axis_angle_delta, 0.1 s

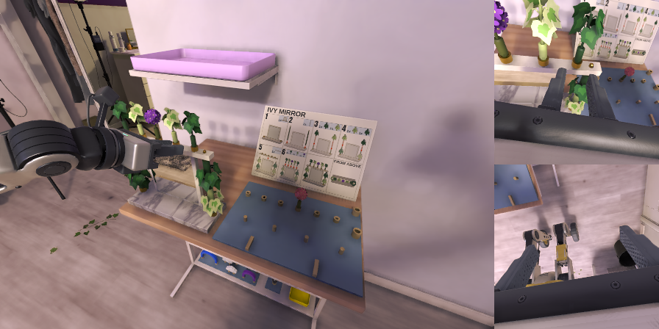R 388 -300 414, 0 0 -100, 0 -100 0, 110. L 433 329 286, 88 -18 -43, -21 -98 -1, 29. Base. Head 21 35. Camera 122 32 517, 77 29 -57, 36 -93 0

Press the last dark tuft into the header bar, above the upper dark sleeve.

right position: 0.0 0.0 0.0
left position: -1.8 0.3 0.2; rotation: -0.56 0.10 -0.82 0.1
base: 0.0 0.0 0.0
head: -0.1 0.0
